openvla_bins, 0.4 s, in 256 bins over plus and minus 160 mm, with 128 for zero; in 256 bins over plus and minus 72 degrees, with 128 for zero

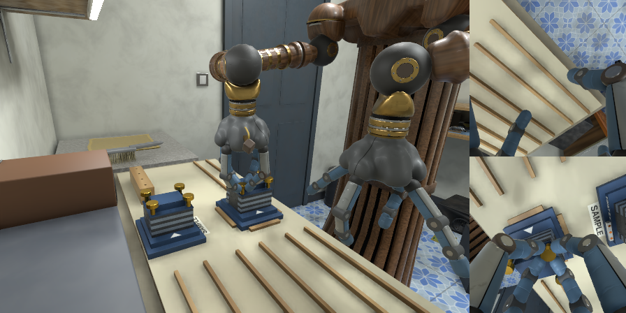R 20 68 666, 1 91 41, -76 -25 59, 19, tips 0 -20 176, 20 0 177, -1 19 177, -18 0 176. L 250 134 500, -2 95 31, 87 -13 47, 88, tips 0 54 179, 146 0 158, 0 -54 179, -146 0 157. Camera 391, 2 -95 -31

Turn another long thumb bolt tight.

128 128 128 128 133 130 5 128 128 128 130 128 129 128 130 129 127 128 129 128 128 128 128 128 128 115 128 128 128 128 128 128 128 128 128 128 128 128
